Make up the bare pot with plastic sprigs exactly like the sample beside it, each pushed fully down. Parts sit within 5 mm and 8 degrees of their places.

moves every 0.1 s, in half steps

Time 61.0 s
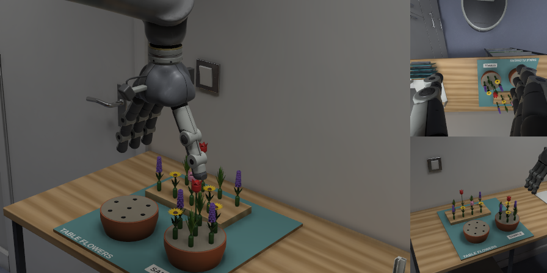C522 R483616527500600500430500572152t500408676i530590678m500590678r470590678e409527465

hold
Ri500503499r500503499
Ri500513494r500513494
Ri500520490r500520490
Ri500527483r500527483
Ri500521485r500521485
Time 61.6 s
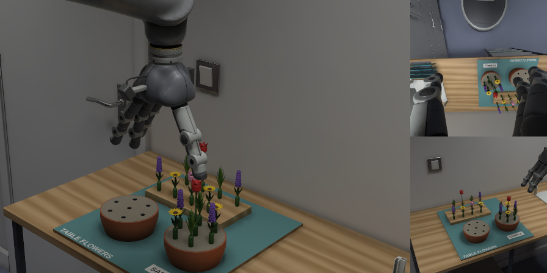C522 R483616527500600500430500572152t500407676i530614665m500590678r470614665e409527465

Ri500514489r500514489
Ri500507494r500507494
hold
Rt500501500m500499500
R499504514500504500500t500509500m500491500
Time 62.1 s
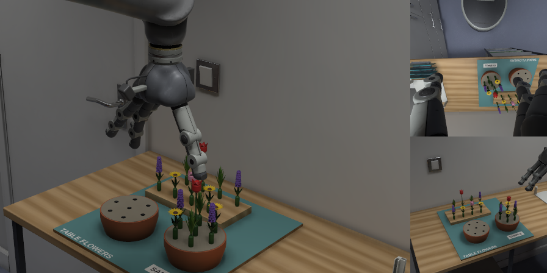C522 R483616527500600500431500572152t500408676i530624657m500589678r470624657e409527465

R499510539500510500500t500512500m500488500
R498516563500514500500t500511499m500489499
R498522582500518500500t500509499m500490499
R496524589500520500500t500507500m500489500
R496524589500522500500t500507500m500488500
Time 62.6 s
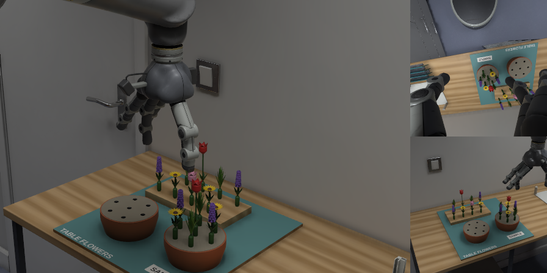C522 R483621547500600499443500582122t500424676i530624657m500570678r470624657e418530474

R498520582500520498500t500507500m500488500
R499518569502516498500t500507500m500488500
R499512551502512498500t500508500m500488500
R499508533502508500500t500508499m500488500
R500504516502504500500t500509500m500488500
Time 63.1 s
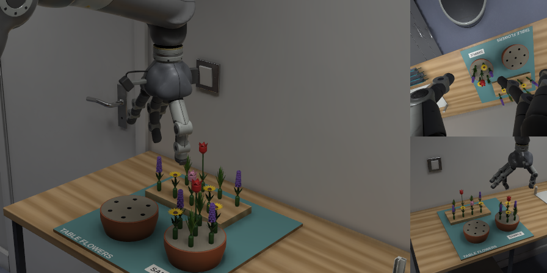C522 R482625562500600499454500589093t500435676i530624657m500551678r470624657e424536484

R499502506t500509500m500488500
Rt500510500m500488500
Rt500510500m500489500
Rt500510500m500495500
Rt500510500m500496500
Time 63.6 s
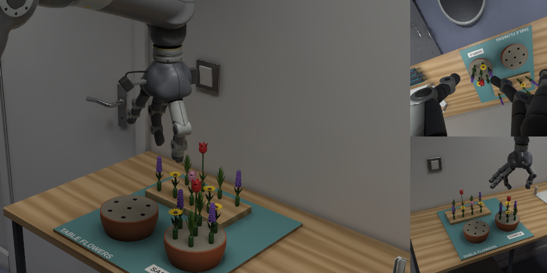C522 R482625562500600500454500589066t500448676i530624657m500537678r470624657e425536485

Rt500511500
Rt500512500
Rt500503500 B501500500
Rt500506499i500498502m500488498r500498502 B507500500
R502500500t500504500i500501500m500499500r500501500 B520500500
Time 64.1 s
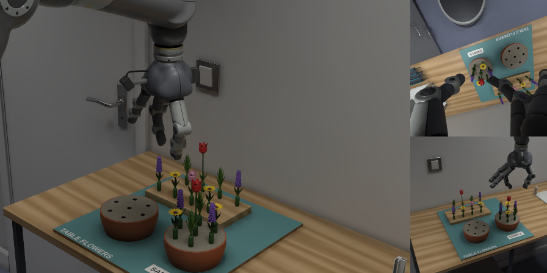C522 R483625563500600500454500589048t500459676i530624658m500530677r470624658e425536485

Rt500505500 B534500500
Rt500504500 B545500500
B553500499
B559500499
Rm500501500 B559500499
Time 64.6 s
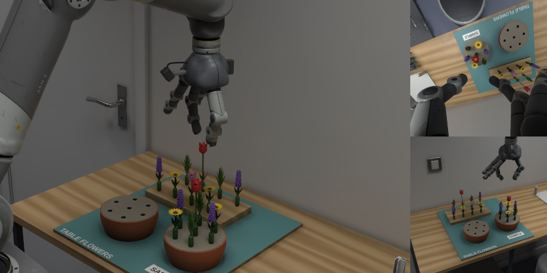C522 R504625583500600500454500589048t500463676i530624658m500534678r470624658e444536503

B556500500
B550500500
B541500500
B529500500
B515500500
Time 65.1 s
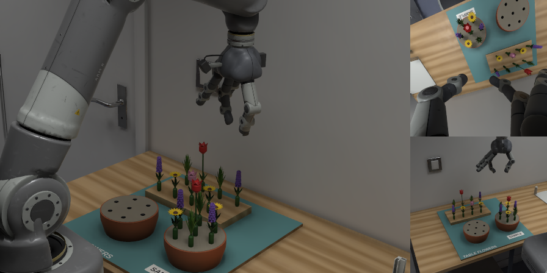C522 R520626599499600500454500589048t500463676i530624658m500534678r470624658e462536520

hold
hold
hold
hold
hold
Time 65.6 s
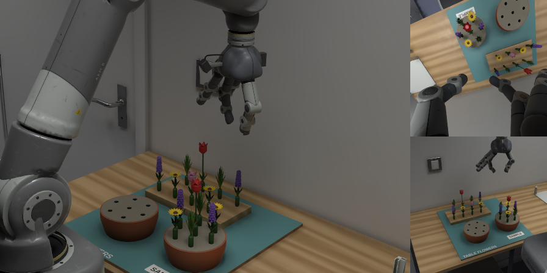C522 R520625599500600500454500589048t500463676i530624658m500534678r470624658e462536521

hold
hold
hold
R503508515500504500500t500505500i500501499m500495500r500501499
R504516530502506500500
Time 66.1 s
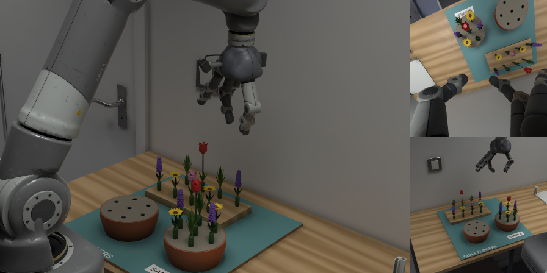C522 R520626601500600500456500590044t500465676i530623658m500532678r470623658e463537522

R507534543502508500500t500505500m500495500
R507552549502512500500t500505500m500495500
R510566558502514500500t500504499i500501499m500495499r500501499
R509574561502516500500t500511497i500498501m500484495r500498501
R510580564504516501500t500503499i500501498m500495499r500501498
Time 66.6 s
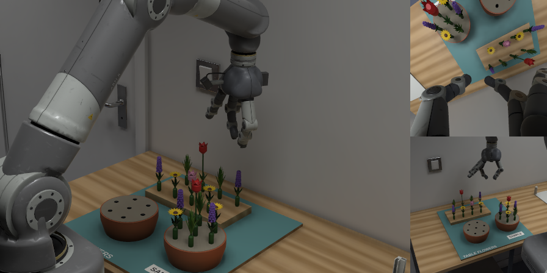C522 R522643616499600501468498595022t500474674i530620661m500520675r470620661e470546534

R508580563504516499500t500508498i500499500m500490497r500499500
R509578559504516499500t500497502i500503497m500508503r500505496
R508574555504516499500i500503497r500505496
R506566544504514499500
R505554532504510499500i500505496r500505496
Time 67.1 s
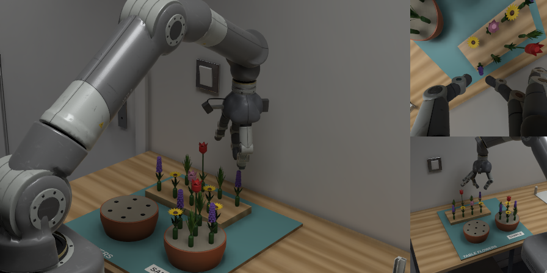C522 R525663630499600503481496598030t500473676i530616665m500526678r470622659e476560547

R502538519504506499500
R500524508t500499500
R502512502i500505496
Ri500505496
R500500498
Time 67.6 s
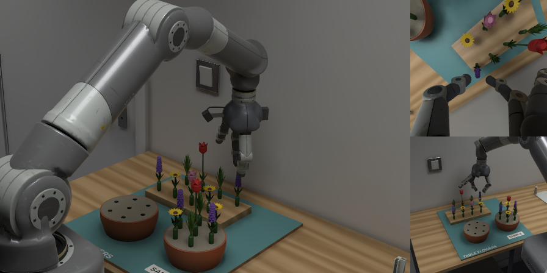C522 R525668632499600505483495598031t500472676i530624658m500526678r470623659e478564549

hold
hold
Ri500502498
R500504500t500505500m500496500
R498524500500502498500i500502498m500495500
R498544500499502496500t500505500m500495500
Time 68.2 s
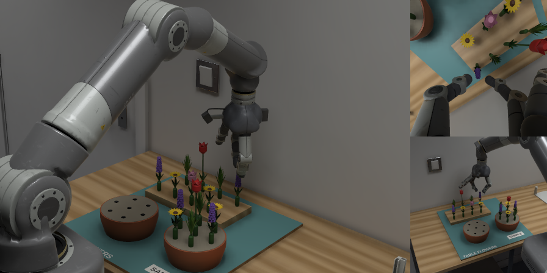C522 R525670632500600505484495599026t500474676i530623659m500523678r470623659e478564550

R498540500t500505500m500495500
R500522500t500505500m500495500
Rt500505500m500495500
Rt500505500m500495500
R500500500t500505500m500495500
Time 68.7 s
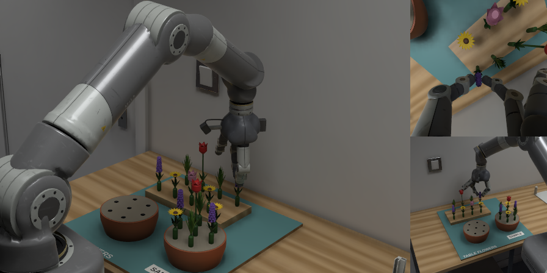C522 R525675632501600505484496599012t500481676i530622659m500517678r470623659e478566551

Rt500501500m500498500
R500500500t500510496i500500499m500484493r500499500
R500498500t500519491i500497502m500470484r500496503
R500482500t500526486i500494505m500461476r500493505
R500462500i500494505m500463478r500494505
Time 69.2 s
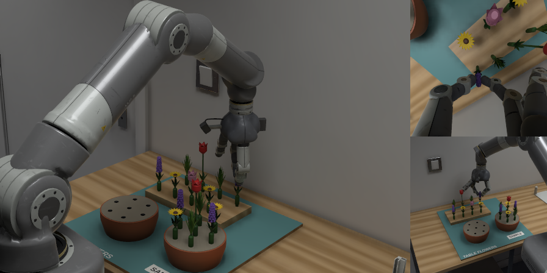C522 R525674632501600505484496599006t500484675i530615665m500513677r470615665e478565551

R497442497t500525487i500495504m500463478r500496503
R493430494t500524488i500496503r500498501
R476422486i500496502m500464479r500498501
R458422476500500502500
R438436466i500498501
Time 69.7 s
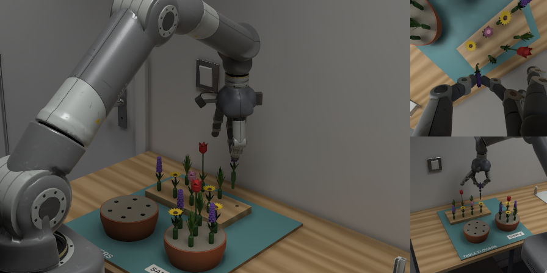C522 R521657630501600505484495599004t500485674i530608670m500512677r470605672e472554544

R426456457i500493504
R416476452
R413490450
R413500450500500502500i500496502r500504497
R415506450
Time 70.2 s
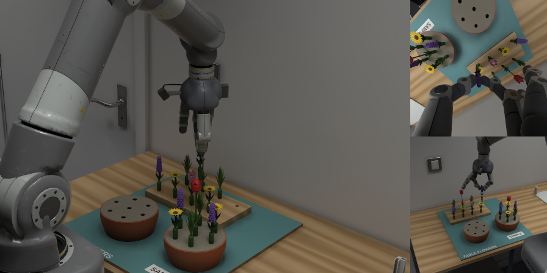C522 R497649616501600506484495599004t500485674i530601674m500512677r470603673e458539531

R415510450i500497501
R415512450i500497501
R414514452497500503500i500497501
R418516455i500497501
R433520462
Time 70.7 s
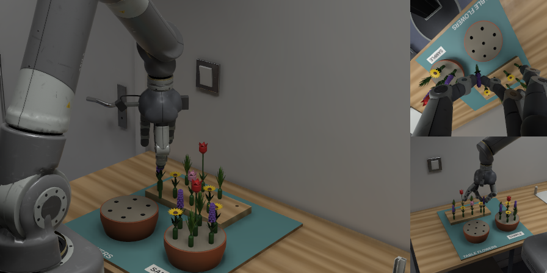C522 R476652604500600505484495599004t500485674i530597675m500512677r470602674e447531520

R453520471
R477520485
R495520495
R502512500
hold
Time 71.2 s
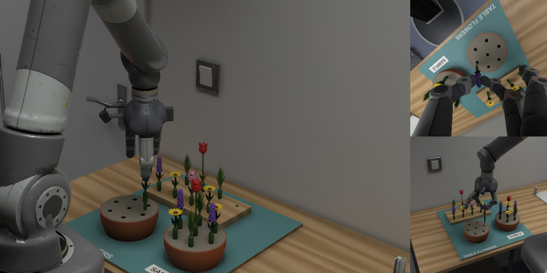C522 R467658599499600505484495599004t500485674i530595676m500512677r470602674e445530519

hold
hold
hold
R495506497504500501500
R489512495506500499500
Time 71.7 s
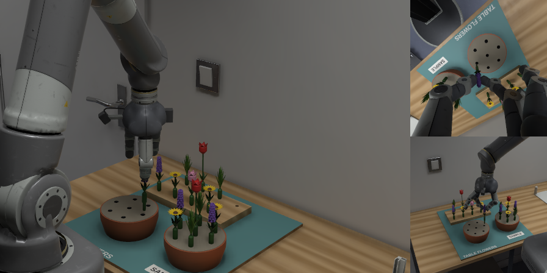C522 R467659598499600506484494599004t500485674i530595676m500512677r470602674e445530519

R491512496
R496514499
R500518500
R502518500
R500510500
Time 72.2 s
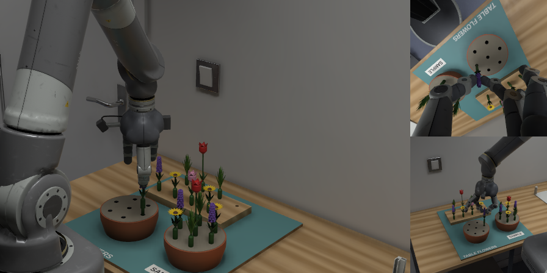C522 R466662598500600507484493598004t500485674i530595676m500513677r470602674e445531520

hold
hold
R500512500
R500520500
R500526498
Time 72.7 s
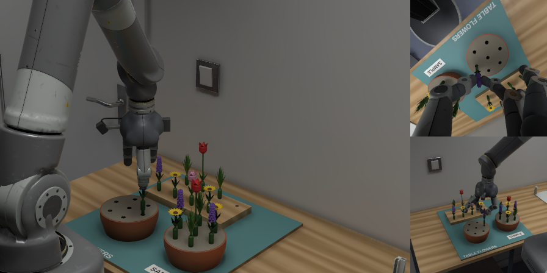C522 R466664598500600508484493598004t500486674i530595676m500513676r470602674e446531521

R500526498
R500526498
R500524498
R500522498
R498522498
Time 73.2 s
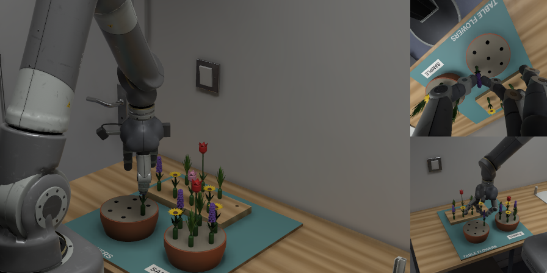C522 R466667599500600508484492598003t500486674i530595676m500513676r470602674e447532522

R500524498
R500522498
hold
hold
R500510498t500512495m500480491r500503498
R498500498t500499500m500499500r500501500
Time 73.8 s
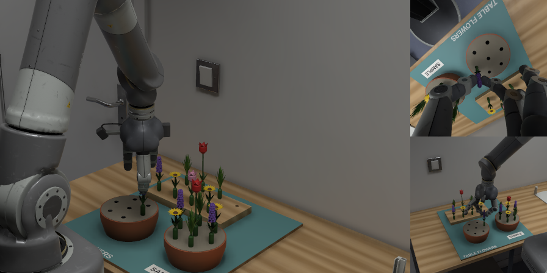C522 R466667599500600508484492598004t500486674i530595676m500514676r470601675e447532522

R500500498t500499500m500501500
R500498498t500498500m500502500
R500480498t500497500m500502500
R502462502t500491500i500508496m500507500r500507496
R507446514t500483501i500517491m500515500r500513491
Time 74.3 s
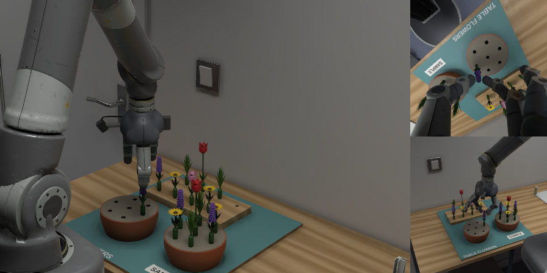C522 R466661599500600507484493598018t500479674i530599674m500520677r470605672e445531520

R513444534498502500500t500486501i500517490m500513501r500511492
R525464563i500516489r500510492
R534490588496504501500t500496501i500514490r500512491
R539508599496504501500r500510492
R539514599498504500500i500506495r500507494
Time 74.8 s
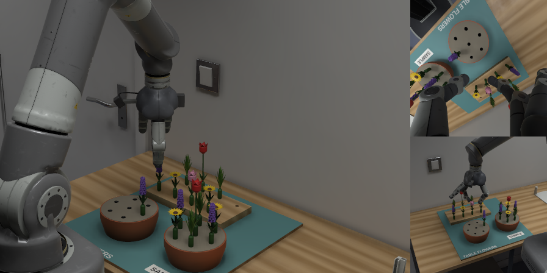C522 R474656619499600504487496599041t500467676i530623659m500531678r470622659e451537531

R538518597498504498500t500499500i500502498m500501500
R538520597498504500500i500502498
R537524599i500504496
R540526597500502498500
R537526592498504498500
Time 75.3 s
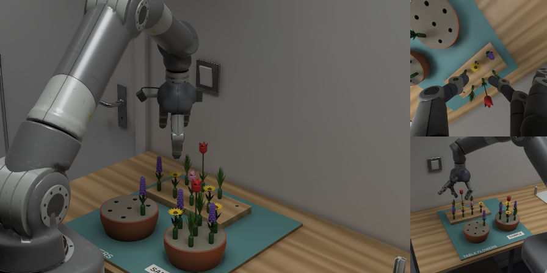C522 R485661646500600501490499600042t500466676i530622660m500532678r470624657e459556553

R534526588i500504496
R528528574500502500500
R522526556
R513524534502502498500
R507520516
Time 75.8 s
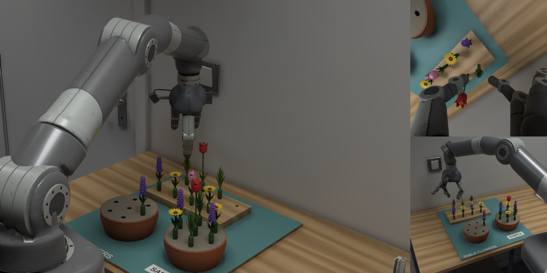C522 R490669661500600500492500600042t500466676i530622660m500532678r470624657e462577569

R503510505
R502502500
R500500500500500500500
R500500500
hold
hold
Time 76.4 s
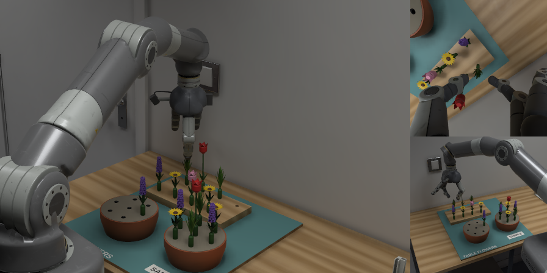C522 R491669662500600500492500600042t500466676i530622660m500532678r470624657e462579569

R500524500t500504500i500503497m500496500
R500544500t500505500m500495500
R500540500
R502520502t500505500m500495500
R500506500t500505500m500495500
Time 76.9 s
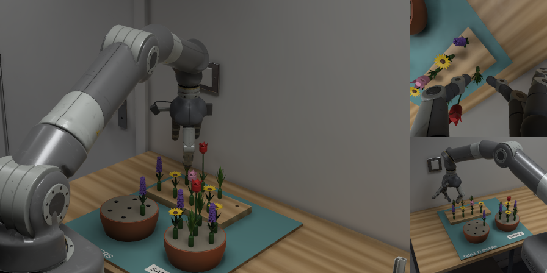C522 R491677662500600500493500600033t500470676i530621660m500527678r470624657e463582571

Rm500495500
Rt500504500m500495500
Rt500504500m500495500
Rt500503499m500494498
R500498500t500513495i500501499m500480491r500495505
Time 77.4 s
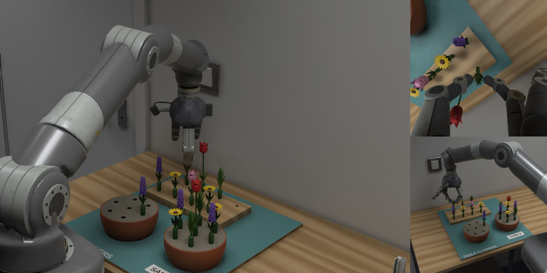C522 R491677662500600500493500600022t500475676i530621661m500521678r470624657e463582571

R500480500t500522490i500497502m500467483r500493506
R500458498t500525489i500494505m500464481r500493506
R497438493t500525489i500493505r500492506
R494424488i500495503r500492506
R486416472t500523490i500496503m500466483r500492506
